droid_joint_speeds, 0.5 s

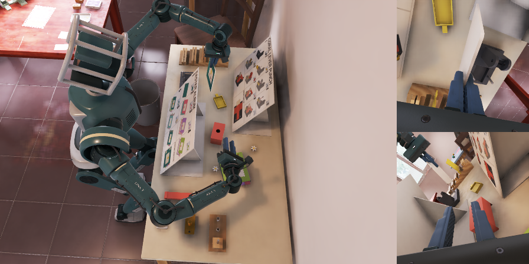R joints 65 49 -76 77 -19 59 -56, 532 -124 138, 5 99 -14, 77 -13 -63, 26. L joints 116 41 -113 81 113 -98 -54, 494 271 202, -17 5 -98, -99 0 17, 2. Torso joints 309. Base. Camera 335 -819 1354, 5 53 -85, 100 -7 2

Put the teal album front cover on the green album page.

[0.11, -0.22, -0.01, 0.19, -0.17, -0.23, -0.36, 0.76, -0.27, -0.48, 0.17, -0.41, 0.34, 0.13, 0.17, 1.00, 0.001, 0.000, 0.000, 0.000]
